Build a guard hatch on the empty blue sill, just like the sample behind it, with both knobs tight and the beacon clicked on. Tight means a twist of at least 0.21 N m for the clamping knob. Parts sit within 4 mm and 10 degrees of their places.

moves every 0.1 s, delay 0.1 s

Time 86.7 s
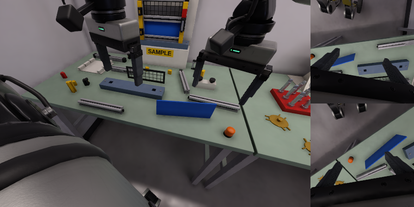C545 R540551310500600500420500560110e585505255 L477545320500600500420500560110e406492303 E537545

hold
E490494
E465479
E435460
E415448
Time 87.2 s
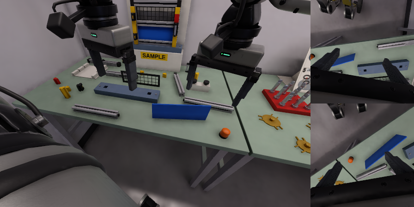C541 R530553313500600500413500550110e582506264 L466547316500600500413500550110e398494291 E530541

E416449
E440464
hold
hold
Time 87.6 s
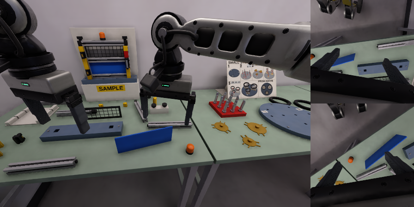C531 R505557317500600500403500524110e568510284 L443550302500600500403500524110e385498259 E514531

hold
hold
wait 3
R500496500e500496500 L500496500e500496500
R500489500e500489500 L500489500e500489500
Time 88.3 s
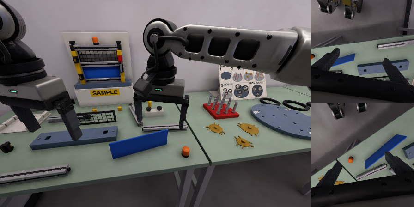C531 R502557317500600500402500521110e567511286 L441551300500600500402500521110e384498256 E513530

R500482500e500482500 L500482500e500482500
R500481500e500480500 L500481500e500480500
R500485500e500485500 L500485500e500485500
Re500493500 Le500493500
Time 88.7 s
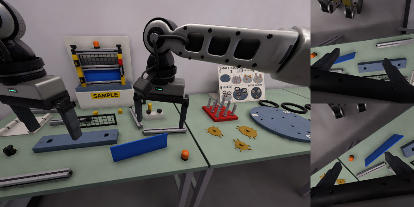C531 R502557317500600500402500521110e567510286 L441551300500600500402500521110e384497256 E513530

R500499500
hold
hold
hold
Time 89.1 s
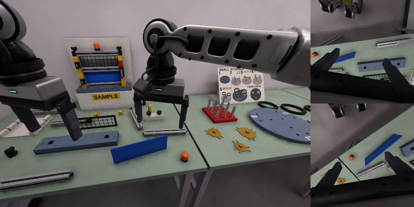C531 R502557317500600500402500521110e567511286 L441551300500600500402500521110e384498256 E513530

B500500502
B500500507
B500500514
B500500523
B500500531
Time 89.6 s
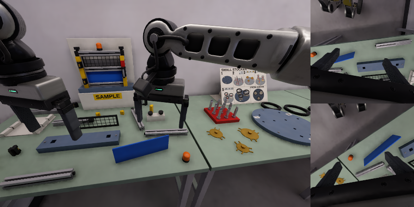C531 R502557317500600500402500521110e566511286 L441551300500600500402500521110e384498255 E513530

R499500500 B500500538
L499500499 B500500544
B500500551
B500500557
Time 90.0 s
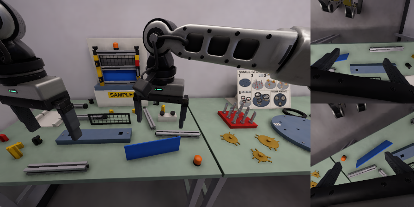C531 R502557317500600500402500521110e565511287 L441551300500600500402500521110e383498253 E513530

B500500562
R499500500 B500500567
B500500572
B500500576
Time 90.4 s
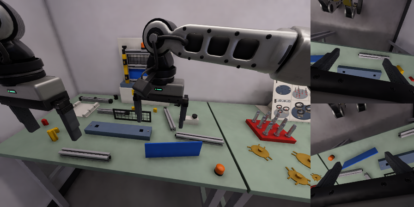C531 R502557317500600500402500521110e564511288 L441551300500600500402500521110e383498252 E513530

B500500579
B500500581
B500500583
B500500584
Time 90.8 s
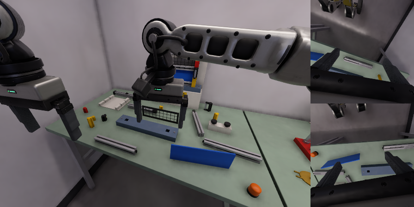C531 R502557317500600500402500521110e564511288 L441551300500600500402500521110e383498252 E513530

B500500583
B500500583
B500500582
B500500580
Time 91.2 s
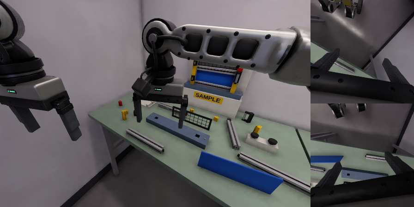C531 R502557317500600500402500521110e566511286 L441551300500600500402500521110e384498256 E513530

B500500576
B500500573
B500500569
B500500564
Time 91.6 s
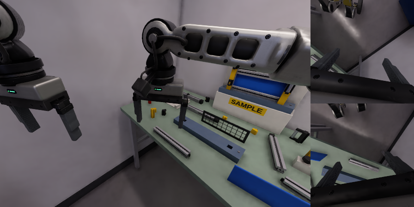C531 R502557317500600500402500521110e564511287 L441551300500600500402500521110e383498253 E513530

B500500559
B500500553
B500500546
R501500500 B500500539
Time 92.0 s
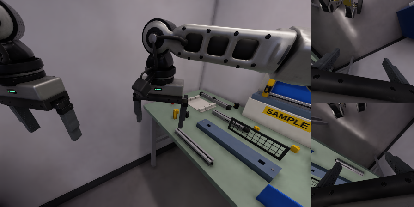C531 R502557317500600500402500521110e565511287 L441551300500600500402500521110e383498254 E513530

B500500533
B500500526
B500500517
R501500500 L501500501 B500500509
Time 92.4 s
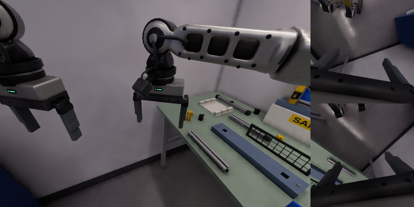C531 R502557317500600500402500521110e567511286 L441551300500600500402500521110e384498256 E513530

B502500503
B509500500
B521500500
B533500500
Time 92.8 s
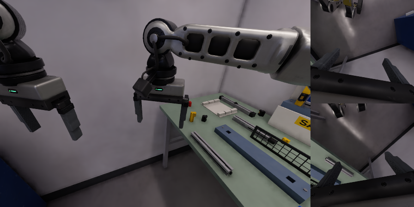C530 R502557317500600500402500521110e567511286 L441551300500600500402500521110e384498256 E513530

B543500500
B552500500
B558500500
B563500500
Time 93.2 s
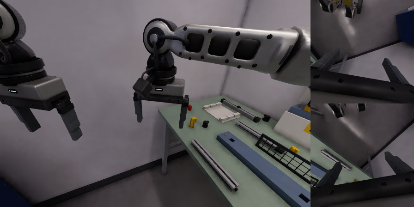C530 R502557317500600500402500521110e567511286 L441551300500600500402500521110e384498256 E513530

B565500500
B566500500
B564500499
B560500499
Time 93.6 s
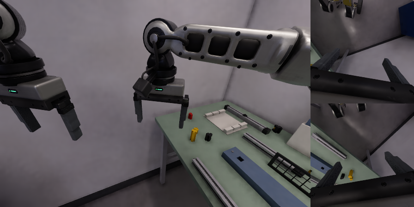C531 R502557317500600500402500521110e568511289 L441551300500600500402500521110e385498259 E513530

B554500500
B547500500
B537500500
B527500500
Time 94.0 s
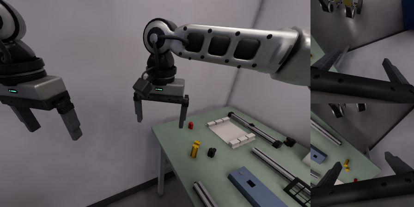C531 R502557317500600500402500521110e567511285 L441551300500600500402500521110e384498256 E513530

B515500500
B505500499
B501500493
B501500484
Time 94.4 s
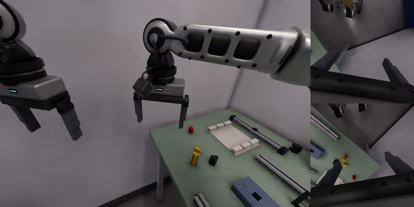C531 R502557317500600500402500521110e567511285 L441551300500600500402500521110e384498256 E513530

B503500473
L501500501 B505500463
R501500500 B506500455
B507500447
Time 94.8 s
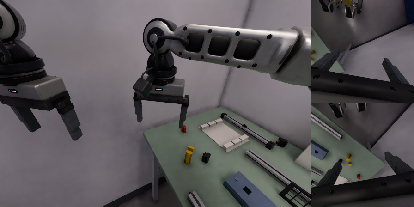C531 R502557317500600500402500521110e567511286 L441551300500600500402500522110e384498256 E513530

R501500500 B508499440
L501500501 B508499434
R501500500 B508499428
B509500424
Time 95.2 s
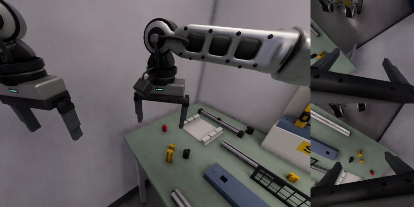C531 R503557317500600500402500521110e567511285 L441551300500600500402500521110e384497256 E513530

B510500421
B510499420
B510499419
B509499420
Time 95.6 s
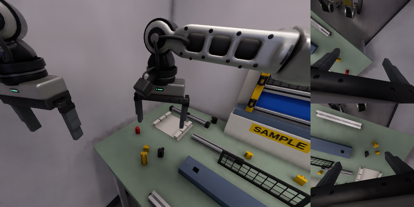C531 R503557317500600500402500521110e569511284 L441551301500600500402500521110e386497260 E513530

B509499421
B509499425
B509500429
B508500435
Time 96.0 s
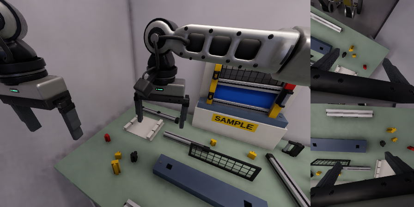C531 R503557317500600500402500521110e569511284 L441551301500600500402500521110e385497259 E513530

B507500441
B506500449
B505500457
L499500499 B504499466
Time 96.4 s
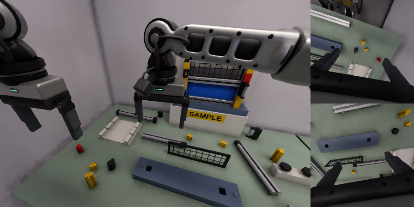C531 R503557317500600500402500521110e568511285 L441551301500600500402500521110e385497258 E513530

B503499475
B502500484
R498500500 L499500500
R498500500
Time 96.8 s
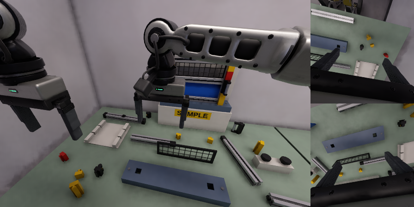C531 R503557317500600500402500521110e567511285 L441551300500600500402500521110e384498256 E513530

hold
hold
hold
hold
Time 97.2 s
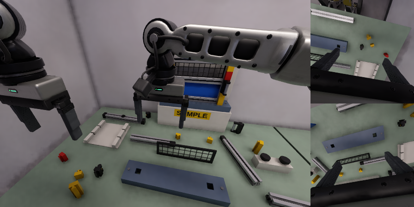C531 R502557317500600500402500521110e567511286 L441551300500600500402500521110e384498256 E513530

E498503
E484519
E464543
E450559
E453555
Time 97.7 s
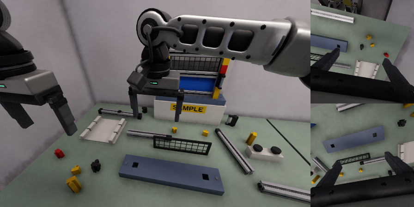C534 R497555318500600500401500516110e563509290 L437549297500600500401500516110e383496250 E509534

hold
hold
hold
hold
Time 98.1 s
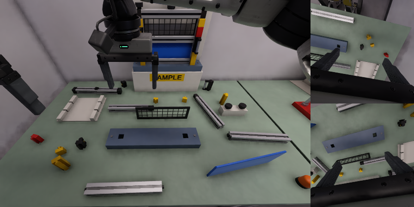C545 R483551318500600500400500500110e553505301 L426545288500600500400500500110e380492233 E500545

hold
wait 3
L499500501500499500500
L496500502501497499500
L493500504502495498500
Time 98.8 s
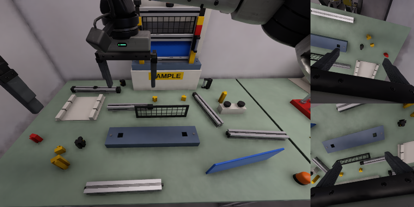C545 R482551318500600500400500499110e552505301 L425545288501600501400501498110e380493232 E500545

L491499505503492498500e495508492
L489500506504490497500e495509490
L486500508505489496500e494512489
L484501509505487495500
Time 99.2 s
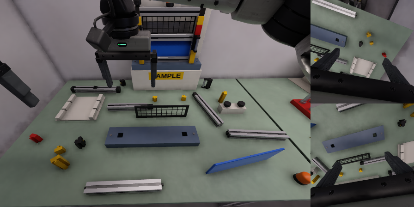C545 R482551318500600500400500499110e552505301 L421545291504600506401505486110e378496229 E500545

L483503510505486495500
L483505511504485494500
L483506512504484493500
L484507513504484493500
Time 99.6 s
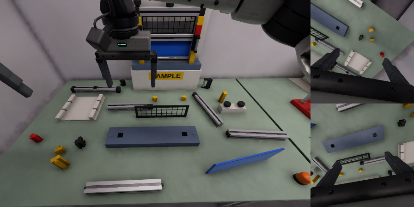C545 R482551318500600500400500499110e552505301 L413546296512598515409517463110e373507225 E500545

L485509515504484493500e493524498
L487511516504484493500e493528503
L490513519503485492500e493530506
L494514521502487493500e495526512
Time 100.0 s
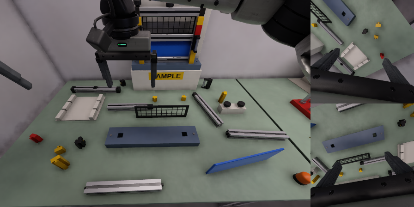C545 R482551318500600500400500499110e552505301 L408551303519595524422529444110e370519226 E500545

L498514522501488494500e496524516
L501513523501489495500e497522518
L503512525501490496500
L506511526501491497500e501517523
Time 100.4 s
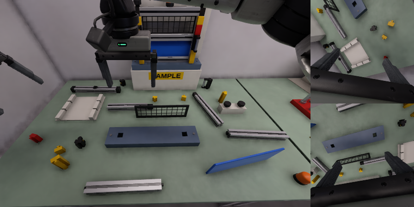C545 R482551318500600500400500499110e552505301 L407556312522593528434536434110e369526231 E500545

Re500498500 L509509526501491498500e502510524
Re500499499 L510507526501492500500e503505525
L511504528501493501500e504503528
Re500498499 L511503529501493503500e506498529
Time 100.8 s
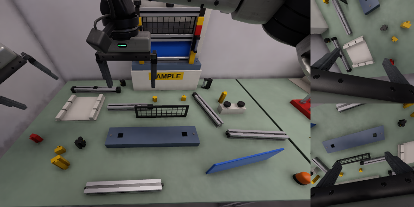C545 R482551318500600500400500499110e552504301 L411560322520593532443538427110e370532241 E500545

L509501525502494504500e505496524
Re500504501 L507498521503495504500e506494520
L507498518502495505500e506492518
L505496517502495505500e507491517
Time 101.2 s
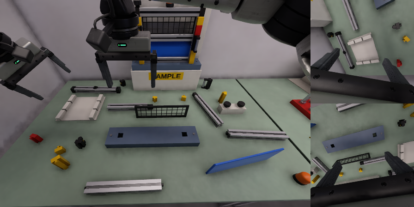C545 R482551318500600500400500499110e552505301 L415560334511593536448536423110e373530255 E500545

L504496515503496505500e506490514
L503495513503497504500e505491511
L502495511502497504500e504492509
L500496508502497503500e504492507
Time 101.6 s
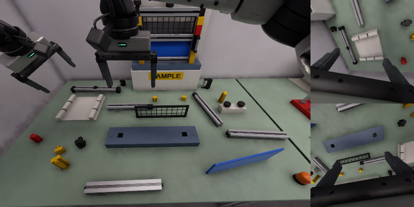C545 R482551318500600500400500499110e552505301 L416558339504592539450536421110e375526259 E500545

L500497505502498502500
L500498503
L501499501500500501500
hold
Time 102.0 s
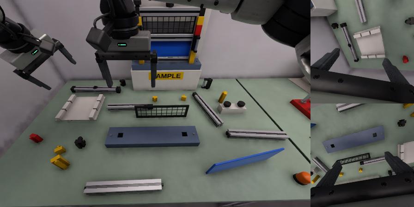C545 R482551318500600500400500499110e552505301 L416557341500591541450535421110e376524261 E500545

L500500500
hold
R502500500 L501501500500500499460
R515502503502504500500 L510511504498498494460
R530504507504509500500 L521524508495495488460
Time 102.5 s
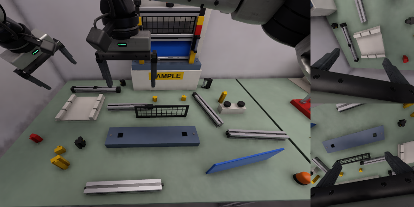C545 R483551318500600500400500500110e555505301 L417557341501591540451536420090e377525262 E500545

R544505511505513500500 L531534512492493483478
R552505513506516501500 L536539514490492480500
R555505513506517502500 L537541514489492479500
R556506513506516501500 L538541514488492479500
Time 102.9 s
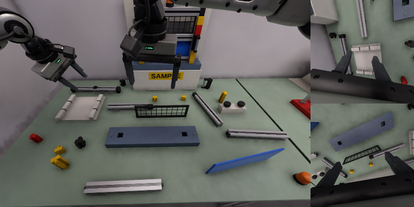C545 R503553323500600509402498521110e575505298 L430573347522593530470535411052e381530271 E500545

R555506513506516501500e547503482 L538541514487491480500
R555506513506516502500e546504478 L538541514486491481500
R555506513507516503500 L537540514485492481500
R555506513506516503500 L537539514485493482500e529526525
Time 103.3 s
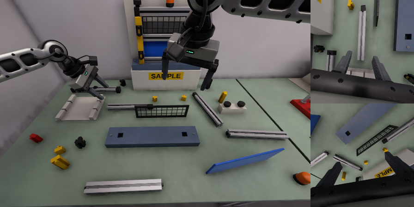C545 R527556328500598518410492543110e596508289 L447590353546588515490522403052e390540282 E500545

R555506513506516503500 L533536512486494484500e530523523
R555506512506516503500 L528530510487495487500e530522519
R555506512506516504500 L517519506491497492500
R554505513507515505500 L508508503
